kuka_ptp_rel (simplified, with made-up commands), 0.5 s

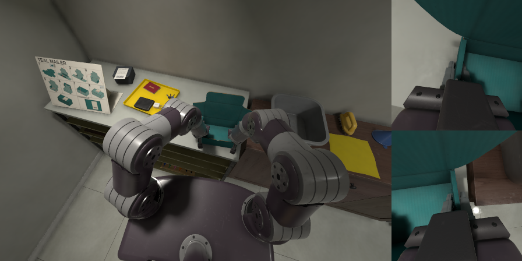R joints -12 21 80 62 47 -23 -39, 493 -159 891, 57 -17 -81, -4 -98 18, 19. L joints -24 29 74 58 49 -19 -30, 502 55 880, 57 2 -82, -3 -100 -4, 15. Torso joints 814. Base. Head 9 59. Camera 6 12 1675, 51 8 -86, 15 -99 0

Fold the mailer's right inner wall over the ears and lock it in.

R: PTP_REL {A1 0.44, A2 0.03, A3 -0.04, A4 0.21, A5 -0.29, A6 -0.40, A7 -0.42}
R: GRIP(10.6)
L: PTP_REL {A1 0.00, A2 0.02, A3 0.03, A4 -0.05, A5 0.02, A6 0.00, A7 -0.02}
L: GRIP(8.6)
